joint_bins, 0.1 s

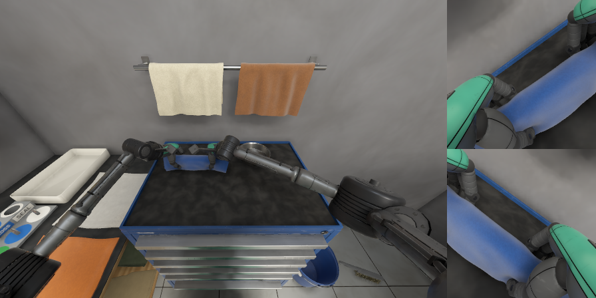R joints 63 18 -73 83 31 -58 61, 578 57 133, 10 20 -97, 97 18 14, 16, tips 16 26 124, 21 59 125, 3 53 126, -12 49 122, -28 90 109. L joints 30 35 -25 95 42 -61 17, 578 188 133, 10 -21 -97, -97 19 -14, 18, tips 15 -29 124, 21 -65 125, 4 -60 125, -13 -58 122, -28 -59 109. Torso joints 361. Base. Head 0 36. Camera 99 0 580, 79 0 -61, 0 -100 0

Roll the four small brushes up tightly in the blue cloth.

129 126 129 123 129 130 126 2 128 128 128 128 128 128 128 128 128 128 128 128 128 128 128 130 127 128 125 128 128 127 10 128 128 128 128 128 128 128 128 128 128 128 128 128 128 128 128 128 128 128 128 128
